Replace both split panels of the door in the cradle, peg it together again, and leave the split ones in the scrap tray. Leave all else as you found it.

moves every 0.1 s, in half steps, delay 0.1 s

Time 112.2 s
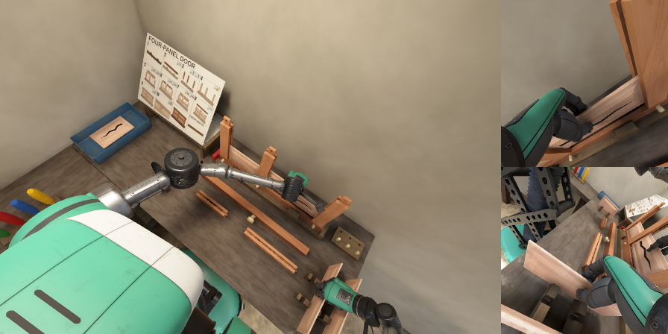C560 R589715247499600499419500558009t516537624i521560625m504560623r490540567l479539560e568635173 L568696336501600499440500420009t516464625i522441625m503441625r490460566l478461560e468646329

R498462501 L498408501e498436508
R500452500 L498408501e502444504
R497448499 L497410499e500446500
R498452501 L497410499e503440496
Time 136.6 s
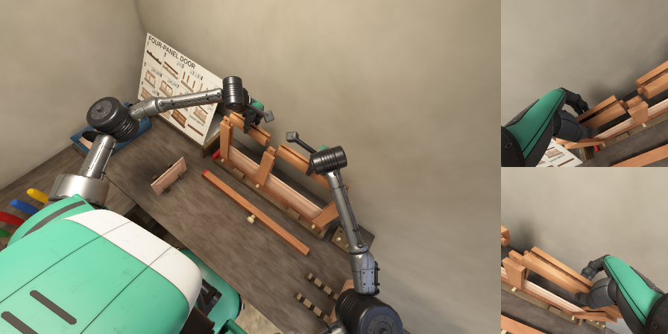C560 R567649336497600498562503579025t515529626i523569626m507570625r490543556l478542551e574625238 L519649374497600493444493418025t513474627i524435624m506434625r490460561l480461555e424623350

R499514498 L500502500
R499520498501500502500 L499508498500498500500
R500522500e503504494 L499516498499498498500
R500522500 L500520500499500498500e492508502
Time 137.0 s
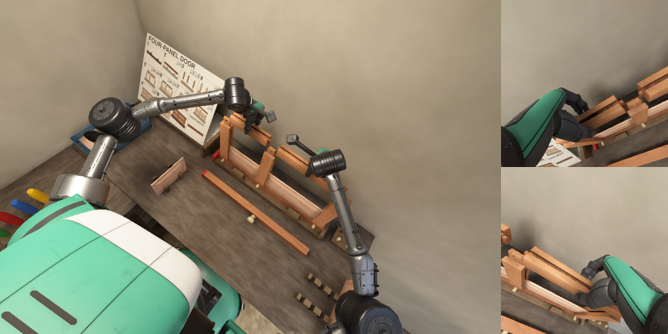C560 R567652336496600499562504578025t515529626i523569626m507570625r490543556l478542551e575627237 L519650374497600492446492417025t513474627i524435624m506434625r490460561l480461555e425624350

R499518498 L498524501499500498500e492506502
R499512498 L498518501498500496500
R499514498 L497520499
R501508497 L499516498
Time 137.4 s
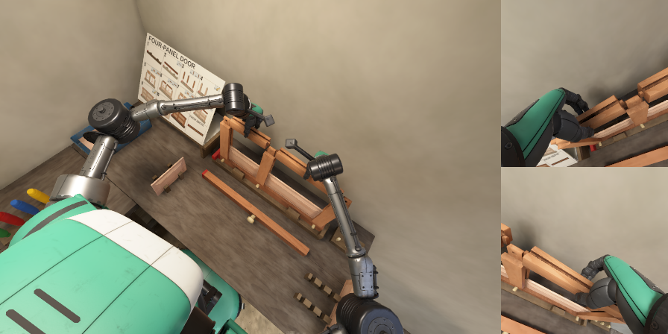C560 R567657336495600499562504578025t515529626i523569626m507570625r490543556l478542551e575628236 L519655374498600491446492416025t513474627i524435624m506434625r490460561l480461555e423626350

R503504496 L500512500
R504502498 L498508501
R500504500499500498500 L496504502
R498504501498500496500 L498504501501500502500
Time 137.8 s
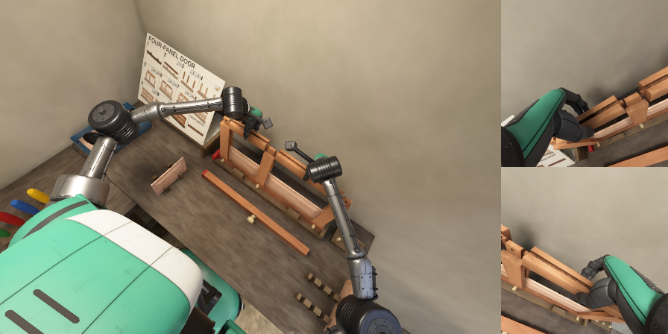C560 R568658336495600499562504578025t515529626i523569626m507570625r490543556l478542551e576629235 L519658374499600491445492417025t513474627i524435624m506434625r490460561l480461555e423627350

R496504500495500496500 L499504498503500505500
R496502500 L501504497504500507500
L503504496505500504500
L503502496
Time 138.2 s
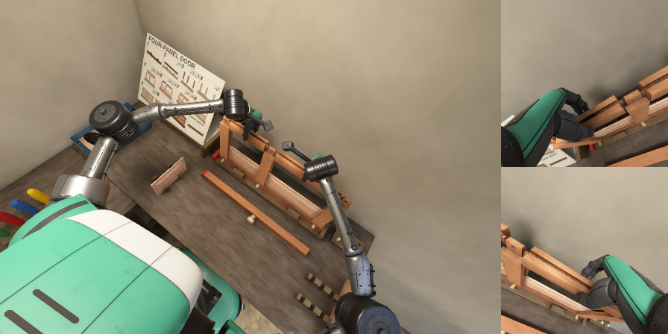C560 R567660336498600497562504578025t515529626i523569626m507570625r490543556l478542551e575629237 L519659374496600492446491416025t513474627i524435624m506434625r490460561l480461555e424627350

hold
hold
hold
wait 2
R499496498
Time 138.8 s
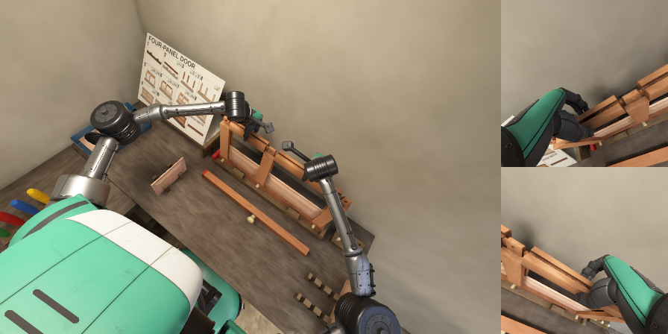C560 R567660336497600497562504578025t515529626i523569626m507570625r490543556l478542551e575629237 L519660374495600494446492416025t513474627i524435624m506434625r490460561l480461555e424627350

hold
R499496498
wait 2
R499498498502500499500 L499498498501500502500
R499500498 L499500498
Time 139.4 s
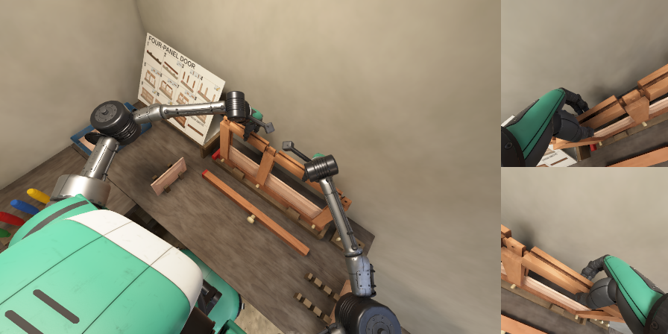C560 R567659336498600497562504578025t515529626i523569626m507570625r490543556l478542551e575629236 L519660374495600494446492416025t513474627i524435624m506434625r490460561l480461555e424627350

R500504500 L499504498
R500506500 L499508498
R498508501 L499510498
R499508498 L500508500
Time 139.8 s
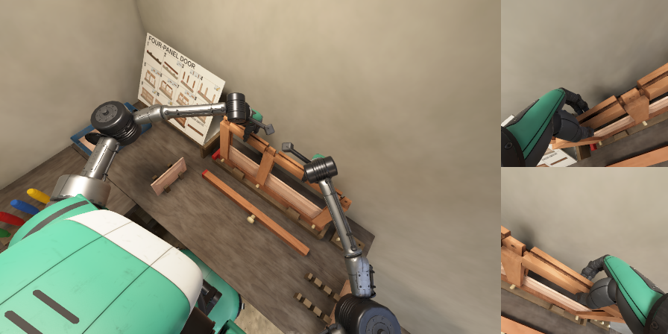C560 R567660336498600498562503578025t515529626i523569626m507570625r490543556l478542551e575629236 L519661373494600494446492416025t513474627i524435624m506434625r490460561l480461555e424627350

R499506498 L500504500
hold
L499500498
hold
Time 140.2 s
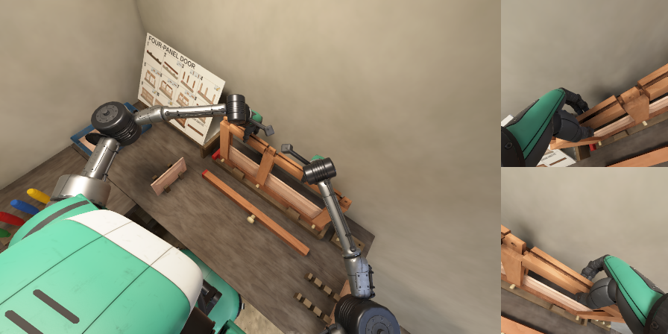C560 R567662336498600498562503578025t515529626i523569626m507570625r490543556l478542551e576630236 L519662373494600494446492416025t513474627i524435624m506434625r490460561l480461555e424628350

hold
hold
R499512498 L499512498
R499530498 L500530500
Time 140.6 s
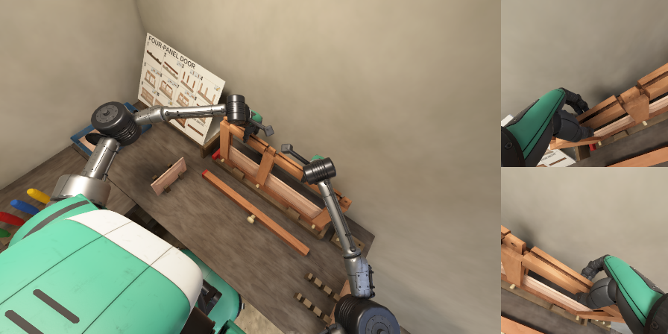C560 R567662336498600498562503578025t515529626i523569626m507570625r490543556l478542551e575630236 L519662373495600494446492416025t513474627i524435624m506434625r490460561l480461555e424628350

R500552500 L500552500
R500566500 L500566500e494522501
R499578498 L500578500e491526500
R499576498503500501500 L500578500e496528500
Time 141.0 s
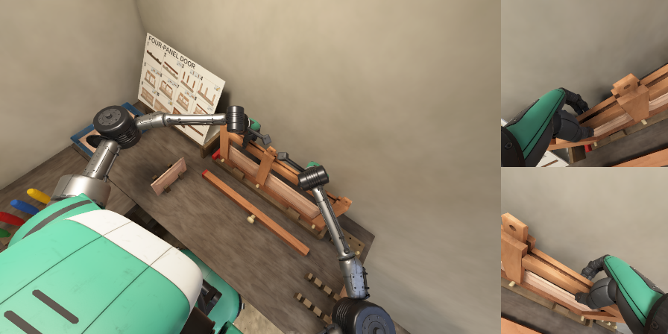C560 R567674336498600498562503578025t515529626i523569626m507570625r490543556l478542551e576634235 L519674373494600494446492416025t512474627i524435624m506434625r490460561l480461555e423632351

R501568497 L499568498
R502554499 L500552500
R500536500 L500536500
R499524498 L500524500
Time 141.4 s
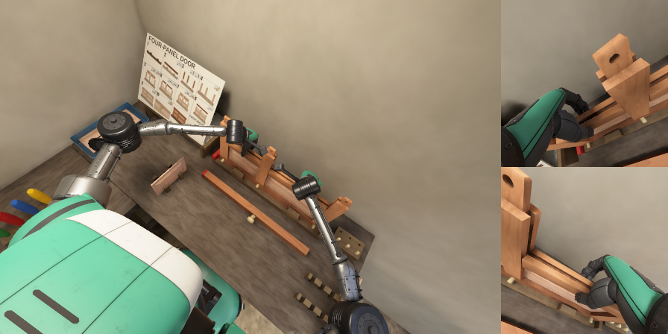C560 R567687336497600499562503578025t515529626i523569626m507570625r490543556l478542551e576640233 L519688373494600494446492416025t512474627i524435624m506434625r490460561l480461555e422638351

R499514498 L500516500
R500512500 L500512500
R500508500 L500508500
hold
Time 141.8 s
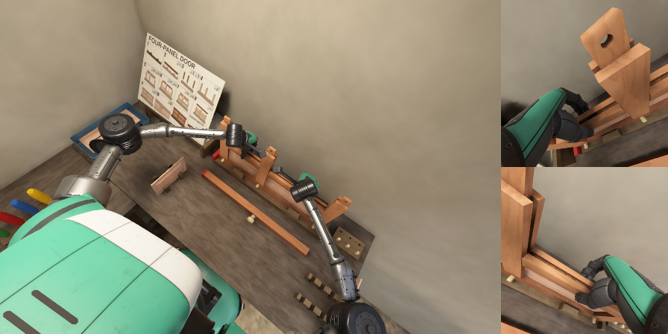C560 R567691336497600499562503578025t515529626i523569626m507570625r490543556l478542551e576642233 L519691373495600494446492416025t512474627i524435624m506434625r490460561l480461555e422640350

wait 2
Rt501509498i500496499m500497499 L500500500t501490499i499504499m500504499
Rt500499500i500499500m500499500 Lt500499500i500500501m500501500
R500498500i500501500m500501500 L500498500t500501500i500499500m500499500
R500494500t500499500i500502500m500502500 L500494500t500501500i500498500m500498500
R500478500t500499500i500502500m500502500 L501478502t500501500i500498500m500497500
R502458495500498500500t500498500i500503500m500503500e503480494 L497460499500502500500t500502499i500497500m500497500
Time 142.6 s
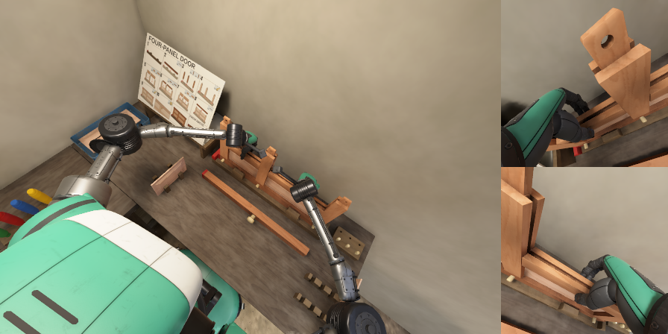C560 R567691336497600499562503578029t515527626i524571626m507572625r490543556l478542551e576642233 L519691373494600494446492416029t512477627i524434625m506432625r490460561l480461555e423640350

R506442472502488499500t500491499i500507500m500508500r500498504l500498503e511470469 L478448484503512501500t501507497i500491500m500492500r500500502l500500502
R508432443502476499500t500490498l500499503 L454444465503522501500t502508497i500488500m500490500
R509434418501468502500t500493498i500503500m500504500r500498507l501498506 L434450452502532504500t502504498i500492500m500494500r500500502
R510438404501462502500t500498499i500499500m500499500r500500504l501500504 L424454445502538504500t502500499m500499500r500500502l500500502e413478494
